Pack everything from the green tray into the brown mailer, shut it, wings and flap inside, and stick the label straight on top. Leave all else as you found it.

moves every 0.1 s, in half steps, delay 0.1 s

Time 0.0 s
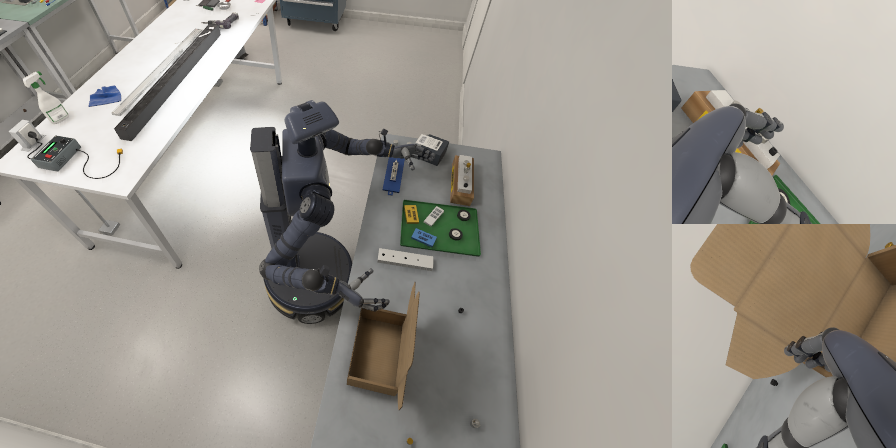C554 R533778387591508540539513409096t515488623i521606624m504606625r487607622l472604602e433824430 L591771530560508420420505440096t515512623i521394624m504394625r487393622l472396602e516821609

hold
Lm500502500
Li498500500m500519499r500511501l500502501
Li496500500m500544485r500542494l502524507
Li495500500m502556462r502564467l506554496
Li496500500m502543456r503553448l507562468
Lm502520467r502526452l504540454
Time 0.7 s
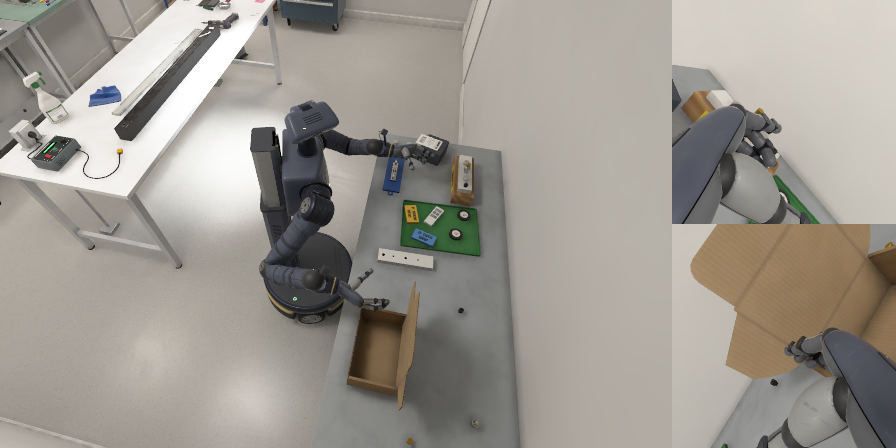C554 R533778387591508540539513409096t515488623i521606624m504606625r487607622l472604602e433824430 L591771530560508420420505440074t515512623i516395624m505452592r489456593l477448599e516821609

Ll502514464
Lm500502493
Lm500500495r500500498l501500497
Rm500498500 Lr500499499l501500498
Ri498500500m500481499r500489501l500498501 Ll501500498
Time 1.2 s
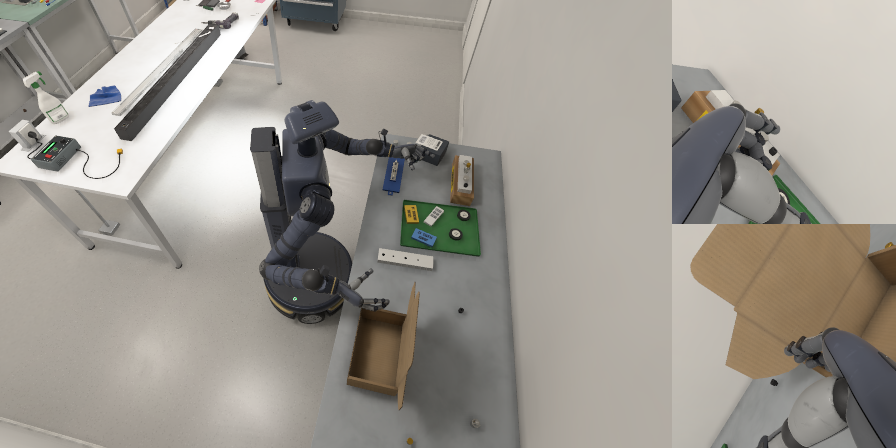C554 R533778387591508540539513409096t515488623i521606624m504606625r487607622l472604602e433824430 L591771530560508420420505440072t515512623i515395624m506457574r490460567l479462563e516821609

Ri496500500m500456485r500458494l502476507
Ri495500500m502444462r502436467l506446496 Ll500500498
Ri496500500m502457456r503447447l507438468
Rm502480467r502475452l504460454
Rl502486464 Ll500499499
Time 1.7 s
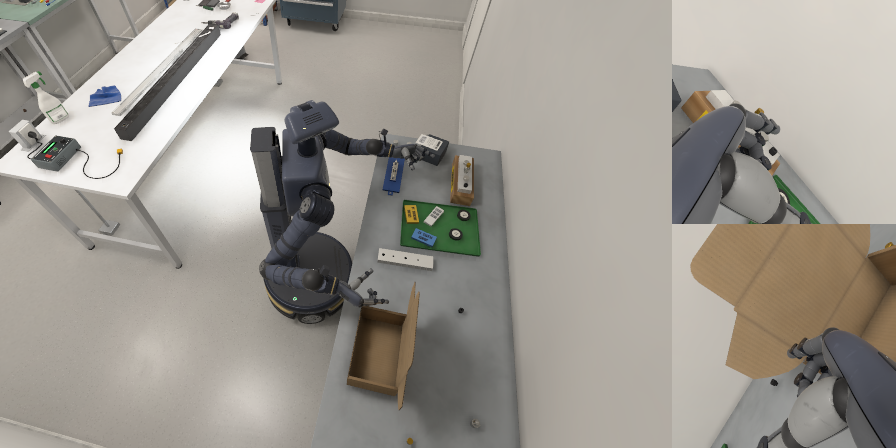C554 R533778387591508540539513409072t515488623i516605624m506544582r490540574l478538578e433824430 L591771530560508420420505440072t515512623i515395624m506457574r490460566l479462561e516821609

Rm500498493r500500493
Rm500500495r500500498l501500497
R500496500l501500498 L500496500
R500488500r500500499l501500498e500488500 L500488500e500488500
R500476500e501474503 L500476500e497474501
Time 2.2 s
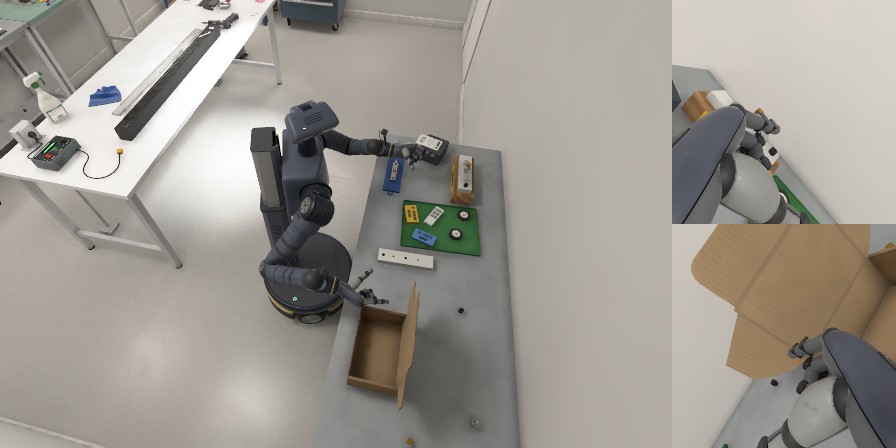C554 R534777387591508540539513409072t515488623i515605624m506543574r490540567l479538562e433823430 L591770530560508420420505440072t515512623i515395624m506457574r490460566l478461560e516820608

R500464500l500500498e501462503 L500464500e497462501
R500454500e499456497 L499456502e503456499
R500446500e499454490 L500446500e508454498
R500448500l500501499e500456493 L500448500e508454498
R500456500e499458497 L500454500e503458499
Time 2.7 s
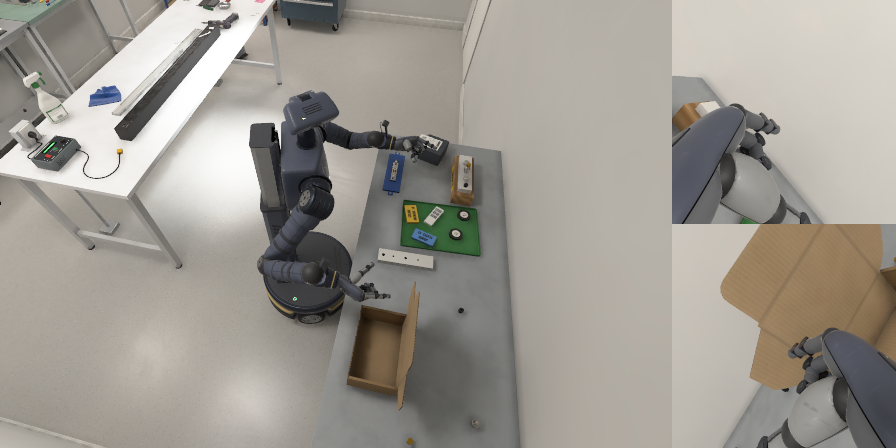C554 R534764387591508540539513409072t515488623i515605624m506543574r490540566l479538560e433812428 L591758530560508420420505440072t515512623i515395624m506457574r490460566l478461560e517808608

R499462502e500462504 L500462500e497462501
R499462502e500462504 L500462500e497460501
R500460500e499460502 L500460500e499460502
R500460500e500458500 L500458500e500460500
R500460500e500460500 L500460500e500460500
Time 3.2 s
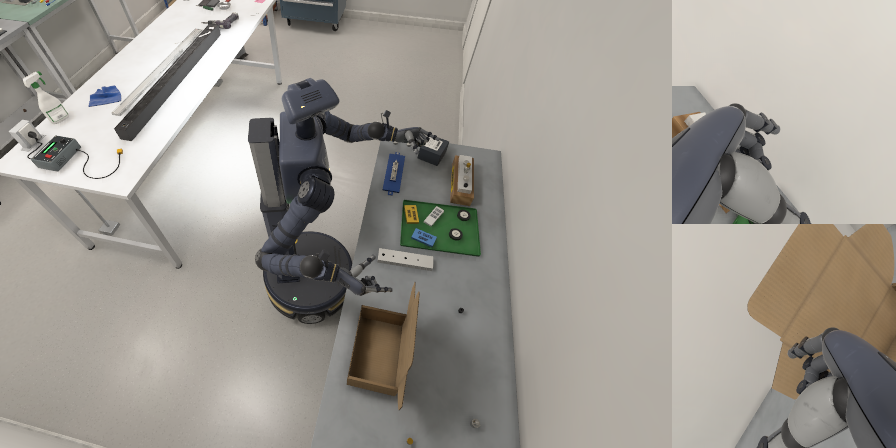C554 R533753387591508540539513409072t515488623i515605624m506543574r490540566l478539560e432800429 L591746530560508420420505440072t515512623i515395624m506457574r490460566l478461560e517797608

R500460500e500460500 L500460500e500460500
R500458500e501460498 L500458500e500460500
R500458500e500460500 L500458500e500460500
R500462500e501460503 L500462500e497460501
R500460500e499460502 L500462500e497460501
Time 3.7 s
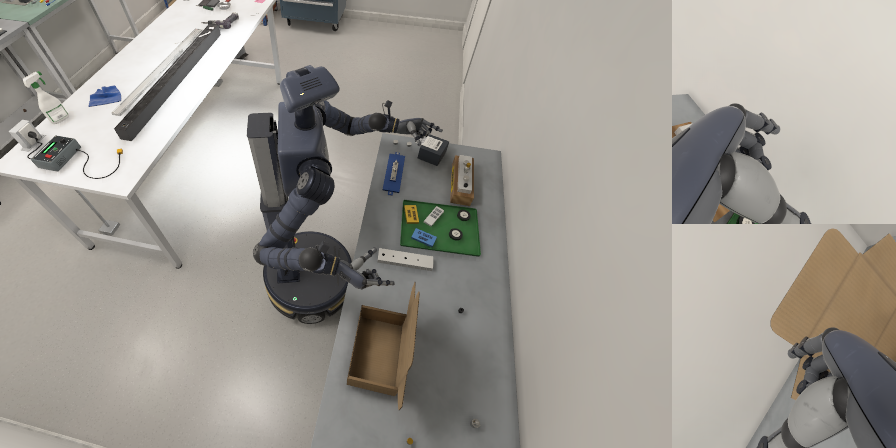C554 R533742387591508540539513409072t515488623i515605624m506543574r490540566l478539560e432789429 L591735530560508420420505440072t515512623i515395624m506457574r490460566l478461560e517786608

R500462500e501460503 L499462502e497460501
R500470500e501464510 L499470502e492464502
R500484500e501478510 L500484500e492478502
hold
L500500500
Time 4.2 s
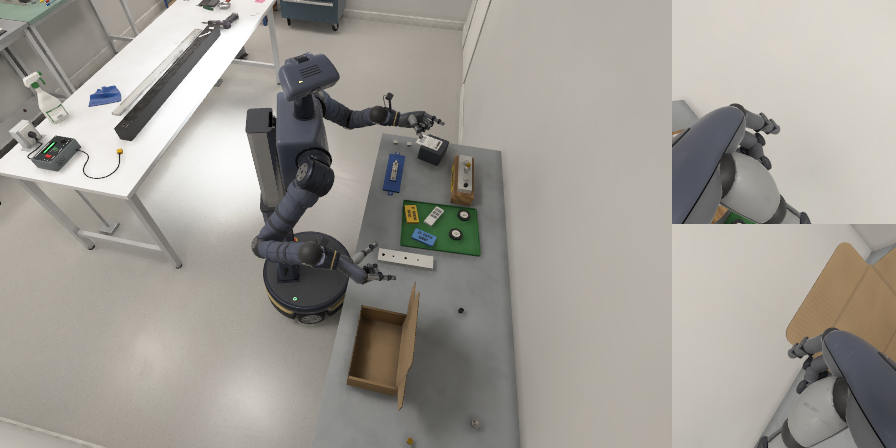C554 R533736387591508540539513409072t515488623i515605624m506543574r490540566l478539560e433782430 L591729530560508420420505440072t515512623i515395624m506457574r490460566l478461560e516779609

R500498500
hold
hold
R508504510496496502500t500506502i500489502
R520512521491492507500t500512501i500484501
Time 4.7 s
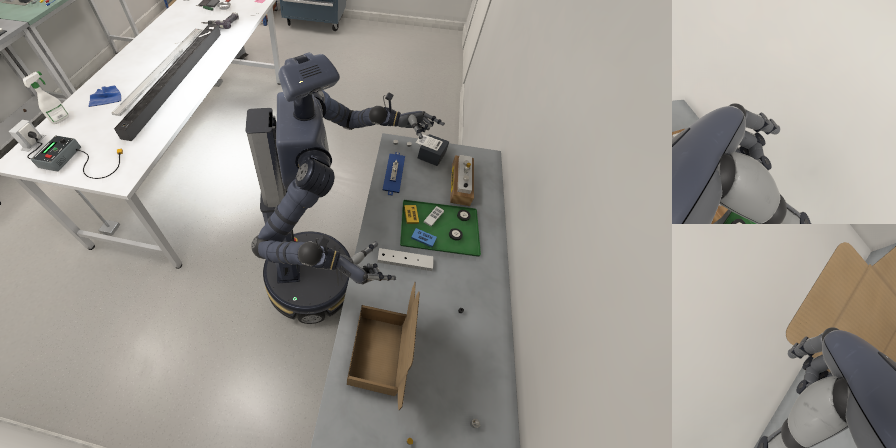C554 R534736388591509541540512409070t515488623i515603624m506543574r490540566l478539560e433782430 L591729530560508420420505440072t515512623i515395624m506457574r490460566l478461560e516779609

R537522536487488511500i500486501
R550530549484482516500t500511500i500496500
R557534557481478517500t500504500i500495500
R559536561478478517500t500516501i500483500m500500498r500501498l501500498
R561536562477478519500t500505500i500496500m501500500r500501500l501500500
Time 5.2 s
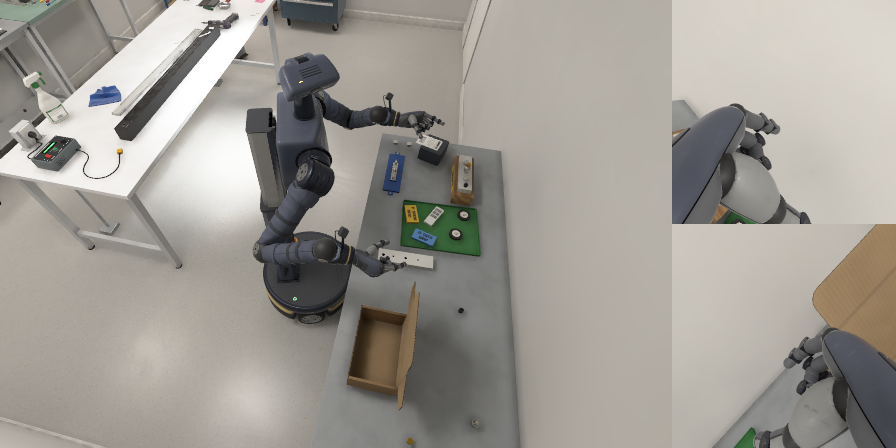C554 R547745401580528553554504416045t515504625i515585626m506543574r490540566l479539560e436780422 L591729530560508420420505440072t515512623i515395624m506457574r490460566l478461560e516779609

R561536562477478519500t500500499i500504500m500500501
R561538562477478519500t500494499r500500501l500500501
R561538562479476520500
R561536562480476518500
R561538562478478517500
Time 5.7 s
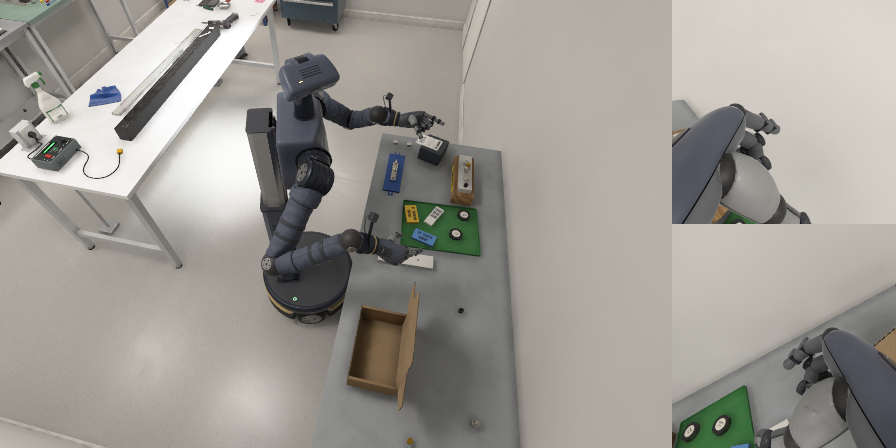C554 R563757419560553560571499430047t515504624i515589626m506543575r490540566l479539560e448776405 L591729530560508420420505440072t515512623i515395624m506457574r490460566l478461560e516779608

R563536563477478519500
R563536563477478519500
R559536561478480517500
R554532558481480517500
R540524542486484512500
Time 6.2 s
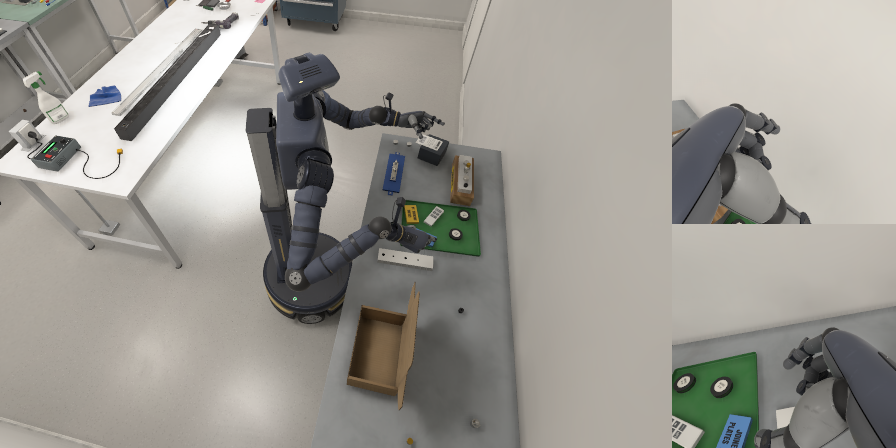C554 R579768436537573557584499446047t515504624i515589626m506543575r490540566l479539560e473764387 L591729530560508420420505440072t515512623i515395624m506457574r490460566l478461560e516779608

R526516527491492507500
R511506513496496502500
R502500504
hold
hold
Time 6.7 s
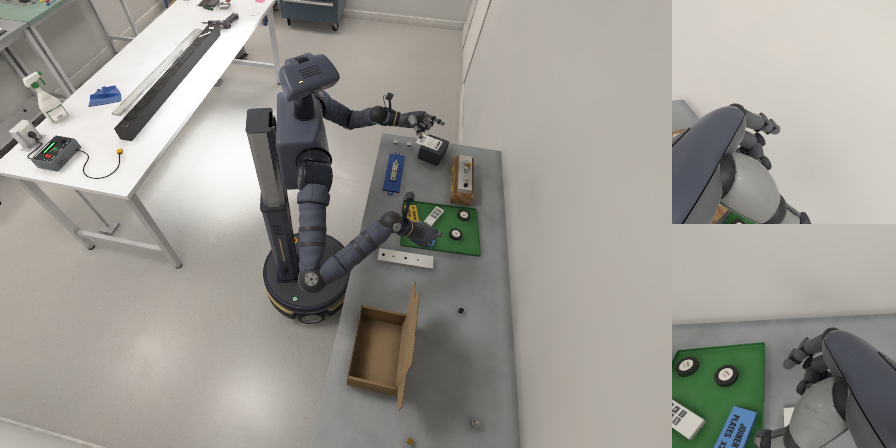C554 R582770439532577555586500450047t515504624i515589626m506543575r490540566l479539560e480760385 L591729530560508420420505440072t515512623i515395624m506457574r490460566l478461560e516779608

hold
B497500495
B491500486
B484500475
R493496496 L493496496 B478501465
L493496496 B473501455
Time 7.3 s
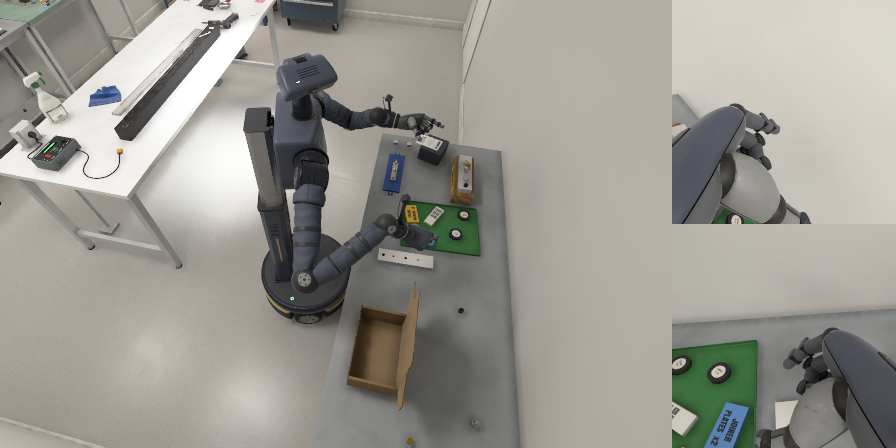C554 R574770433535577554584500445047t515504624i515589626m506543575r490540566l479539560e464760383 L588729523556508417417505445072t515512623i515395624m506457574r490460566l478461560e516779604

B468502448
R498500499 B463502441
L497498501 B459502435
R495498501 B456503430
L496498500 B453503424
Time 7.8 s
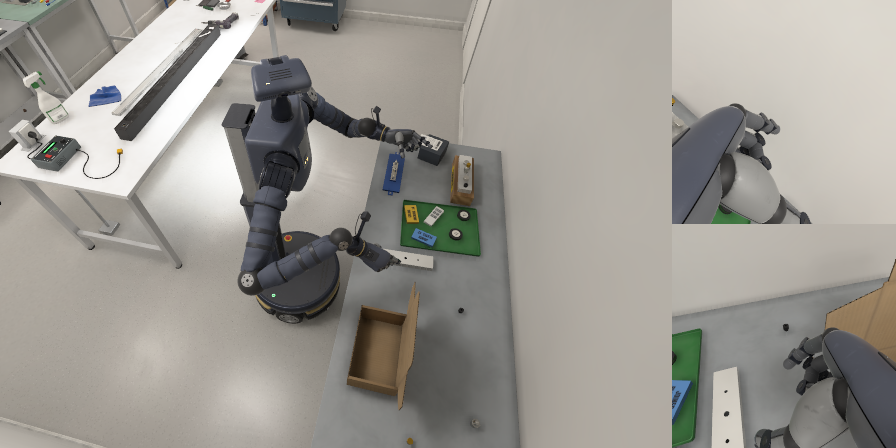C554 R534770409546577545570500428047t515504624i515589626m506543575r490540566l479539560e413760386 L567729494536508407407505464072t515512623i515395624m506457574r490460566l478461560e515779588

B451504422
B450504421
R499498502 B451504422
B452504425
B453503426
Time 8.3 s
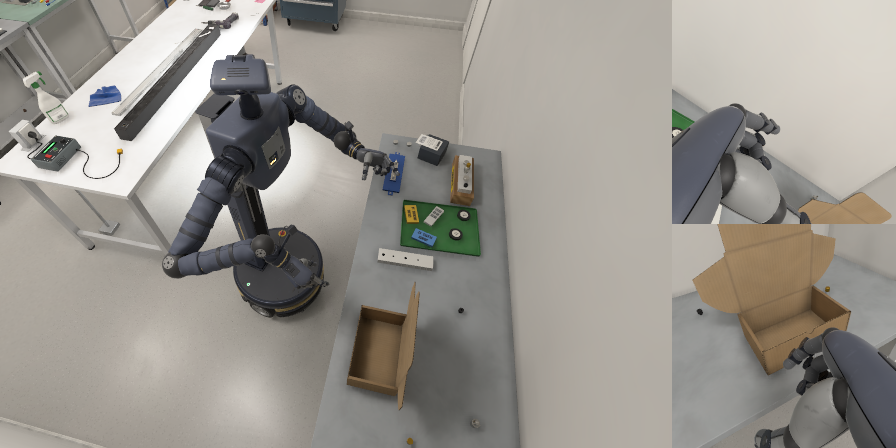C554 R472770393558577529545500411047t515504624i515589626m506543575r490540566l479539560e351760407 L529729464507508401400505494072t515512623i515395624m506457574r490460566l478461560e509779569

B455503430
B459503434
B463503441
R504500500 B467502449
B472502458
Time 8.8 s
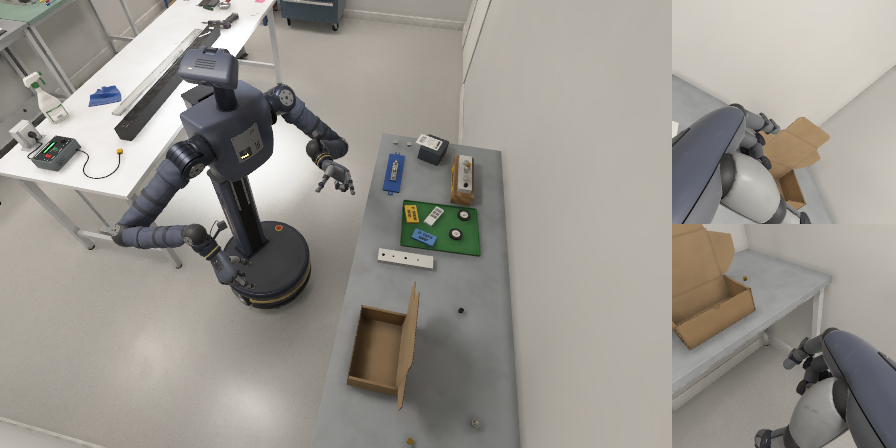C554 R419770395563576513521500402047t515504624i515589626m506543575r490540566l479539560e307760437 L492729449481508402402505519072t515512623i515395624m506457574r490460566l478461560e499779557

L506500501 B478501466
R504502500e498492496 B484501476
R505502499 L504502500 B491501485
B498501492
L505502499 B505501490
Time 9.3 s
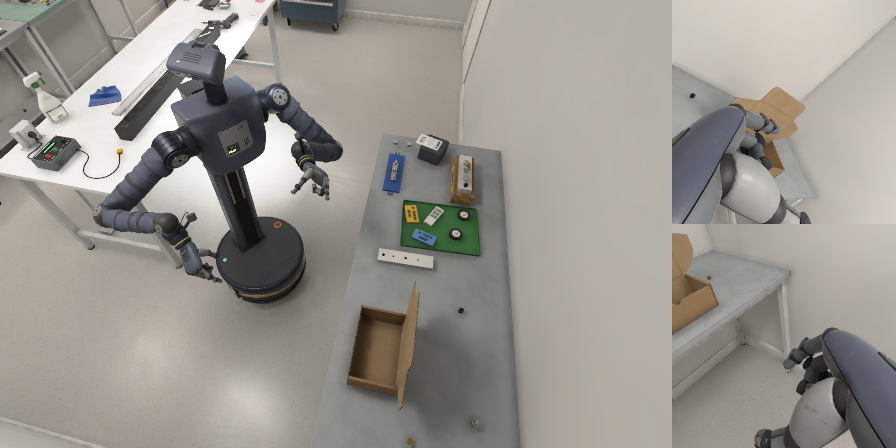C554 R399770399564576507511500401047t515504624i515589626m506543575r490540566l479539560e294759449 L477729447472508404404505528072t515512623i515395624m506457574r490460566l478461560e495779554

B513500478
L502502497 B523500463
L500502493 B531499450
B537498439
R499502497 L499502495 B543498430
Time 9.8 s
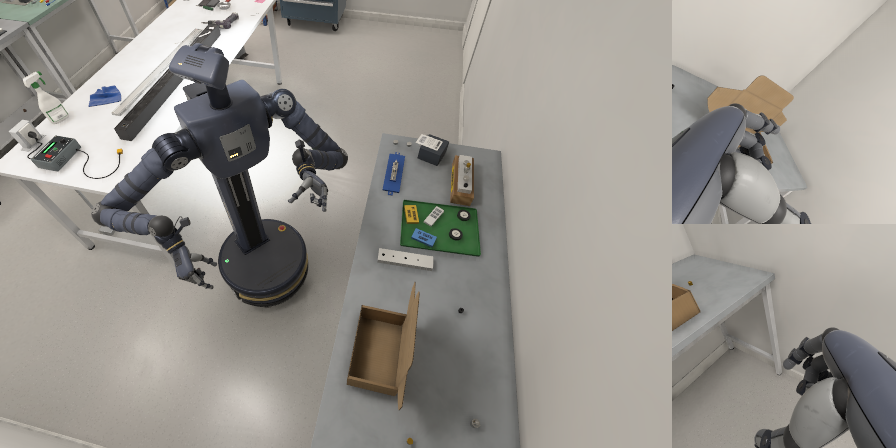C554 R390770390564577500500500400047t515504624i515589626m506543575r490540566l479539560e290759451 L473729428462508408408505539072t515512623i515395624m506457574r490460566l478461560e504779528

L497500498 B547497426
R498500499 B549496421
B550496421
B550496425
B547496429
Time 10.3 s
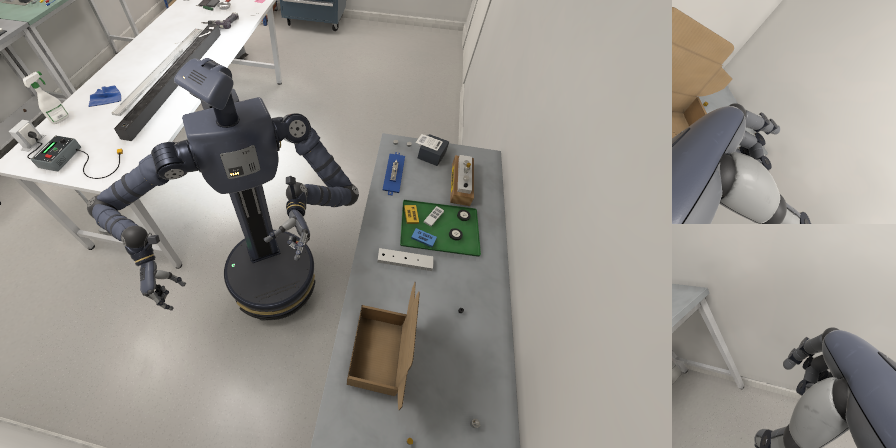C554 R363770372562577483473500404047t515504624i515589626m506543575r490540566l479539560e284759459 L453729386438508422422505562072t515512623i515395624m506457574r490460566l478461560e510779473

B542497435
B536497446
R500498504 B529498457
L501498505 B521498469
R503498502 B512499483
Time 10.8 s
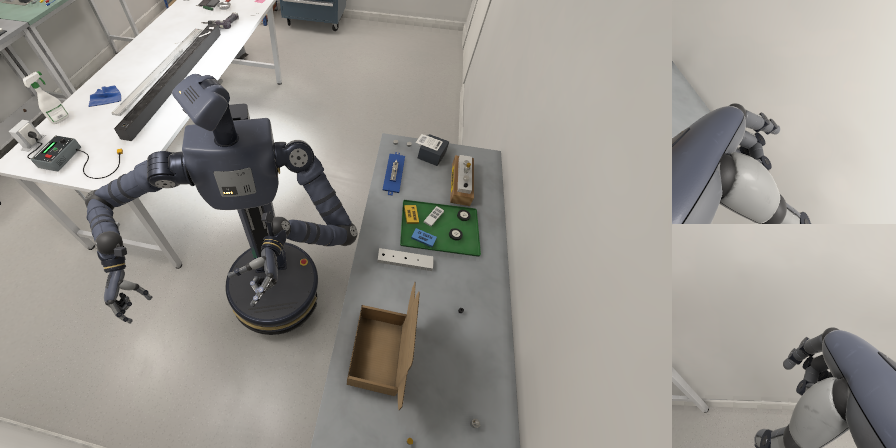C554 R339770364557577470453500412047t515504624i515589626m506543575r490540566l479539560e281759466 L430729359423508437437505578072t515512623i515395624m506457574r490460566l478461560e505779436

L504498505
hold
hold
hold
hold
